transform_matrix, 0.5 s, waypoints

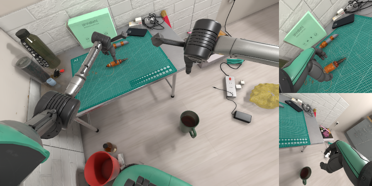R 595 50 209, 0 0 -100, 100 0 0, 18, tips 15 24 124, 16 70 125, 6 44 75, -10 40 66, -21 39 59. L 685 481 71, -1 1 -100, -76 -65 0, 60, tips 15 -9 125, 24 -84 126, 6 -84 125, -10 -40 66, -21 -39 60. Camera 249 36 597, 41 33 -85, 38 -91 -17
right matrix: 0.001 1.000 -0.001 0.595 1.000 -0.001 0.000 0.050 0.000 -0.001 -1.000 0.209; gripper: 0.018; thumb: 0.015 0.024 0.124; index: 0.016 0.070 0.125; middle: 0.006 0.044 0.075; ring: -0.010 0.040 0.066; little: -0.021 0.039 0.059
left matrix: 0.654 -0.756 -0.013 0.685 -0.756 -0.654 0.011 0.481 -0.017 0.002 -1.000 0.071; gripper: 0.060; thumb: 0.015 -0.009 0.125; index: 0.024 -0.084 0.126; middle: 0.006 -0.084 0.125; ring: -0.010 -0.040 0.066; little: -0.021 -0.039 0.060

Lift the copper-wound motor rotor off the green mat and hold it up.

right matrix: 0.001 1.000 -0.001 0.594 1.000 -0.001 0.000 0.050 0.000 -0.001 -1.000 0.209; thumb: 0.015 0.023 0.124; ring: -0.010 0.040 0.065
left matrix: 0.666 -0.746 -0.007 0.698 -0.745 -0.666 0.023 0.481 -0.022 -0.011 -1.000 0.024; gripper: 0.045; thumb: 0.015 -0.016 0.125; index: 0.024 -0.076 0.126; middle: 0.006 -0.074 0.125; ring: -0.011 -0.040 0.066
